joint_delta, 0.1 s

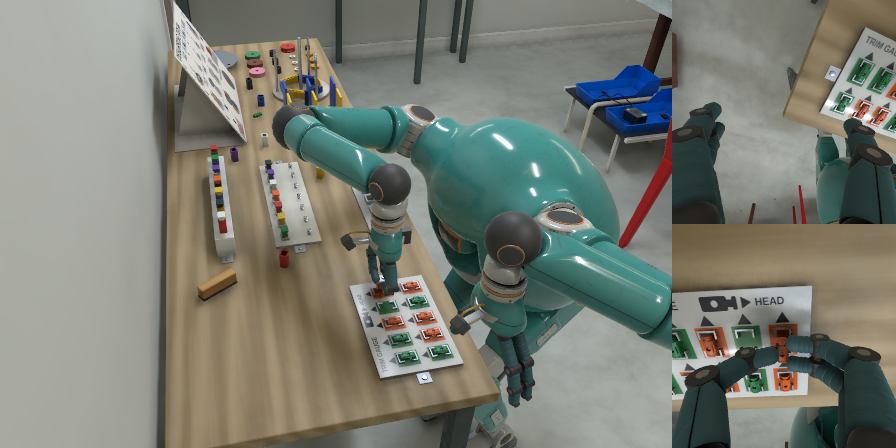R joints 142 35 -73 105 -72 92 29, 387 72 827, 1 0 -100, -28 -96 0, 6, tips 0 -14 130, 12 10 131, -12 10 131. L joints 135 110 -64 119 -60 112 -44, 388 361 915, -1 0 -100, 0 -100 0, 126, tips 0 75 145, 12 -74 147, -12 -74 147. Torso joints 230. Base. Camera 875 776 1640, -38 -69 -61, -88 48 0

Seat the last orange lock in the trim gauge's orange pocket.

R497502499501497499498494t500508495i500495497m500494496
